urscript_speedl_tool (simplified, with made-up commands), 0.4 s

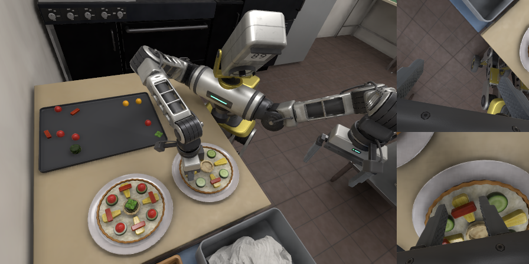R 57 630 388, 11 99 3, -22 0 98, 47. L 412 441 307, 0 100 0, -84 0 54, 110. Base. Camera 675, 10 74 66, 99 -14 0

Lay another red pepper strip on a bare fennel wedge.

right: speedl(in_tool([0.005, 0.007, -0.050, 0.00, 0.00, -0.02]), a=5)
right: rq_move(146)
left: speedl(in_tool([0.000, 0.000, 0.000, 0.00, 0.00, 0.00]), a=5)
left: rq_move(0)
set_base([0.000, 0.000, 0.000])
